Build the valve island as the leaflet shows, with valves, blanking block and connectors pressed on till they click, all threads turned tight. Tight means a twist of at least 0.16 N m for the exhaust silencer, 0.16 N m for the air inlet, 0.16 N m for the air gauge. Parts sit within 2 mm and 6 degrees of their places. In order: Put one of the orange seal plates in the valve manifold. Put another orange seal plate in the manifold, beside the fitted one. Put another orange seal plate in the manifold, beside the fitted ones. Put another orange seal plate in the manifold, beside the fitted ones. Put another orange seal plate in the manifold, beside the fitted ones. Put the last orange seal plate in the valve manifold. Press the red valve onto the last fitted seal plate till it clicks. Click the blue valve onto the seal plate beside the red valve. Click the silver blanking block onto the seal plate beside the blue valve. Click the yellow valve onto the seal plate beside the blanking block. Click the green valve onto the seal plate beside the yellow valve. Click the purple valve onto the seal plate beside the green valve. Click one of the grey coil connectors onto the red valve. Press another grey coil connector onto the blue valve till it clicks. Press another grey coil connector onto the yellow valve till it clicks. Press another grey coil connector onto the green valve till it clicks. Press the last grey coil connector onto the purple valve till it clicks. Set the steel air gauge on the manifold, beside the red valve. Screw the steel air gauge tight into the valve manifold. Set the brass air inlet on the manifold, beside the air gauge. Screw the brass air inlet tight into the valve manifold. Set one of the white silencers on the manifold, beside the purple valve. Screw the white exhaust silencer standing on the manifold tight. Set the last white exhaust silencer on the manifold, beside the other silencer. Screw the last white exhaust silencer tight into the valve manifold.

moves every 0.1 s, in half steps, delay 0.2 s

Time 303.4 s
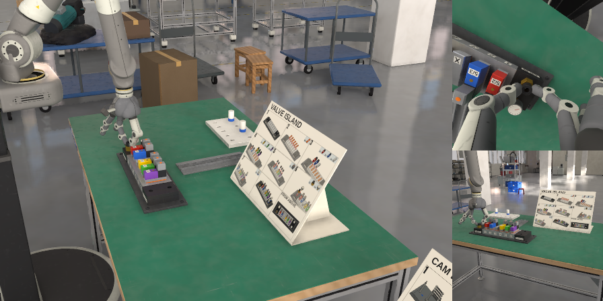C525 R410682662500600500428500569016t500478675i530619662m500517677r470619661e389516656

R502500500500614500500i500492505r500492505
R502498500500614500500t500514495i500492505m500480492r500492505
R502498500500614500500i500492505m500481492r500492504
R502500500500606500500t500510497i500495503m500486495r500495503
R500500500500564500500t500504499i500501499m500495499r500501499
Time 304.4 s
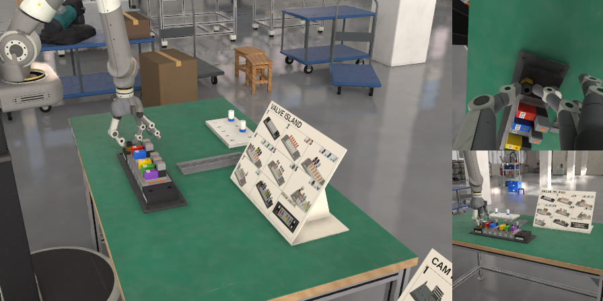C525 R411682662500600500581500559019t500477676i530605671m500519677r470605671e388516665

R500500500500492500500
R500500500500458500500
R500500500500422500500
R500500500500406500500
R500500500500402500500
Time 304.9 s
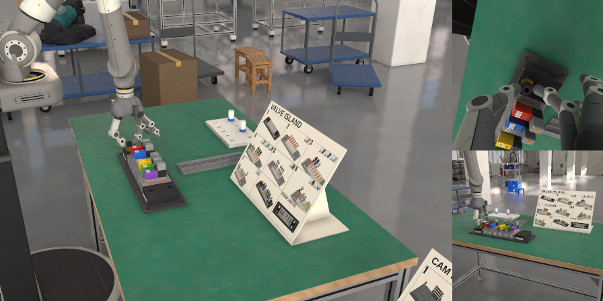C525 R411682662500600500572500570022t500475675i530606670m500521677r470607670e388516664

R498500500500402500500i500506496m500501500r500505497
R498500500500404500500
R498500500500406500500
R498500500500406500500t500499501i500507495m500502501r500507495e499500488
R500500498500404500500i500508494r500508494
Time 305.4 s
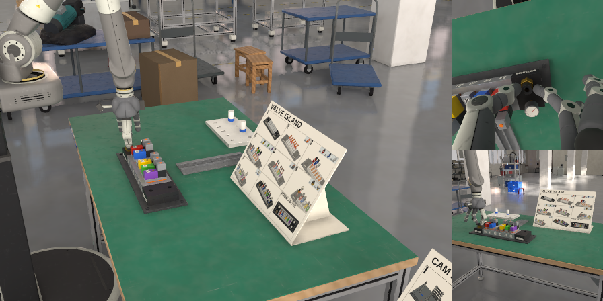C525 R410682662500600500486500599023t500475675i530610668m500521677r470611668e388516659

R500498498500404500500t500498501i500512491r500512490
R500498500500404500500t500502500i500507495m500495499r500507494
R500500500500412500500t500503500i500505496m500497500r500505495
R500502500500448500500t500505500m500497500r500502498
R500500498500492500500t500505499i500499500m500494498r500501500
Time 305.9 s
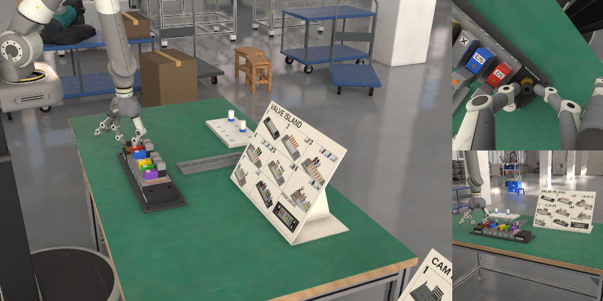C525 R410681662500600499412500547025t500474676i530623658m500522678r470622659e388516654

R500500500500540500500t500512496i500495504m500481493r500497503
R500500502500580500500t500518492i500493506m500471486r500493506
R500500502500596500500t500516493i500492506m500476489r500493506e499498527
R502498502500598500500t500515495i500492506m500479491r500492506
R502498502500598500500t500513495i500492506m500481492r500492506
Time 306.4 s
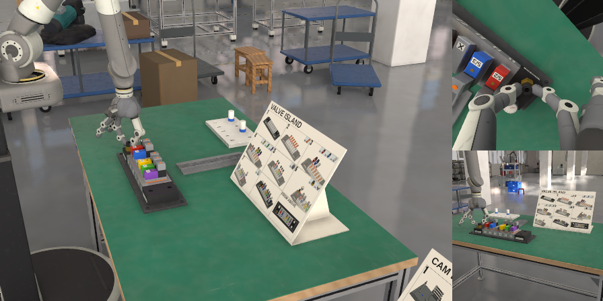C525 R410682662500600500421500561016t500478675i530619662m500517677r470620661e389517654

R502498500500596500500t500512496i500492505m500482493r500492506
R502498500500596500500i500492505m500483494r500492505
R502500500500596500500t500511496i500492505m500484494r500492505
R502500500500596500500i500492505r500492505
R502498500500594500500t500509497i500492504m500486495r500492505
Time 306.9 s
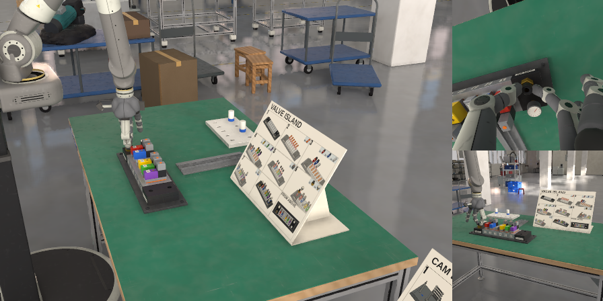C525 R410682662499600500504500600016t500478675i530606670m500518677r470608670e389516660

R502500500498594500500
R502500500498588500500t500507498i500498501m500490497r500498501
R502498500500554500500t500502499i500502499m500496499r500502499
R500500500500510500500t500499500i500504499m500501500r500504498
R500500500500456500500t500499500i500503499m500502500
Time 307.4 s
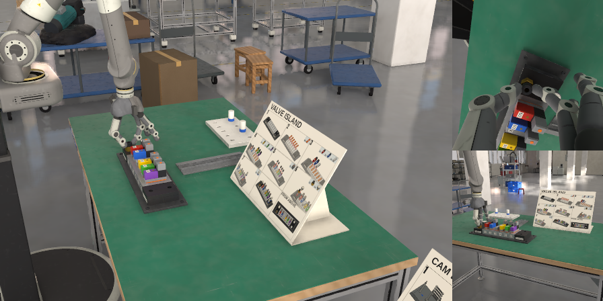C525 R411682662499600500576500565017t500478676i530598675m500518677r470600675e388517665

R500500500500414500500t500498500m500503500
R498500500500396500500
R498500500500394500500t500500499m500500499
R498500500500396500500t500502500i500508495m500501500r500507495
R498500500500404500500t500504500i500523483m500498500r500521484
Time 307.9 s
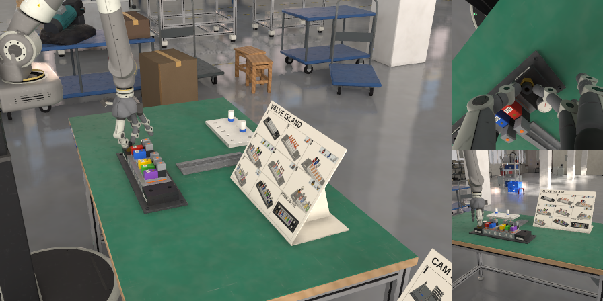C525 R411682662500600500529500596023t500475676i530601674m500521678r470603673e388516662

R500500500500442500500t500505499i500520486m500493498r500518487
R500500500500490500500t500513495i500507495m500480492r500506495e500500502
R500500500500544500500t500515494i500492506m500477490r500492506e499500513
R500500500500586500500t500513495i500492506m500481492r500492506
R500498500500604500500t500513495i500492506m500480492r500492506
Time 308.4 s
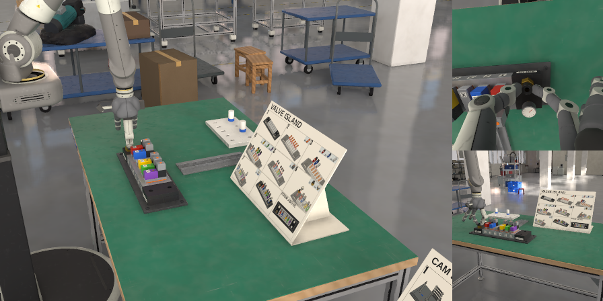C525 R410682662500600500479500598017t500478675i530619661m500518677r470619662e389516659

R502498500500606500500i500492505r500492505
R502500500500604500500i500492505m500481492r500492505
R500500500500596500500t500510497i500495503m500486495r500495503
R500498500500558500500t500503499i500502499m500495499r500502499
R500498500500510500500t500499500i500506497m500501500r500505497
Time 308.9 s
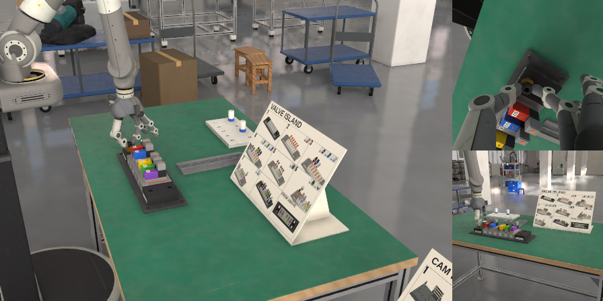C525 R411682662500600500563500578016t500478675i530607670m500517677r470607670e388517664

R500500500500460500500t500498500i500505497m500502500r500505497
R500500500500422500500t500498500m500502500
R500500500500406500500
R498500500500404500500
R498500500500404500500
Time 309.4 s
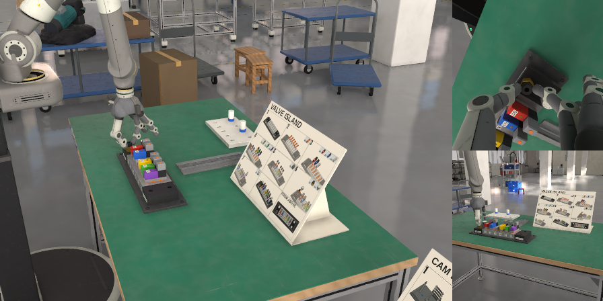C525 R411682662500600500551500586022t500475676i530611668m500520677r470611668e388517663

R498500500500404500500i500504497m500502500r500505497
R498500500500406500500i500508494m500503500r500508494e502500489
R500500500500412500500t500504500i500513490m500497500r500512490
R500500500500446500500
Rt500504500r500508493
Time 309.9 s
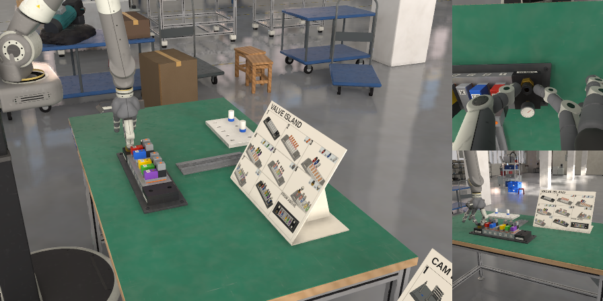C525 R410682662500600500462500592024t500475676i530617664m500522677r470616664e389516659

Rt500501500m500501500
Rt500511496i500498502m500484494r500503497
Rt500522490i500494505m500468484r500498501
Rt500530485i500493506m500458475r500494504
R500498500500504500500i500492506m500459476r500494505
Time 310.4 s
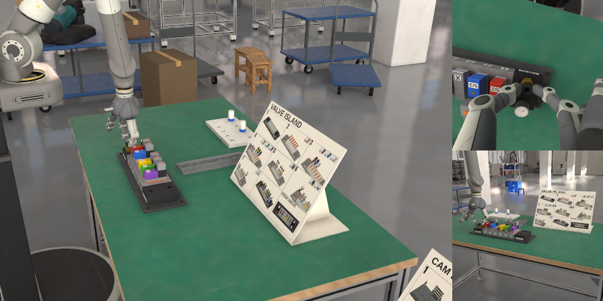C525 R410682662500600500448500586018t500477676i530624657m500519677r470621660e389516657

R500498500500524500500t500529486i500492506m500459476r500496503
R500498500500546500500i500492506r500498501
R500498500500558500500i500492505r500498501
R500498500500564500500i500492505
R500498500500566500500i500493504r500502499
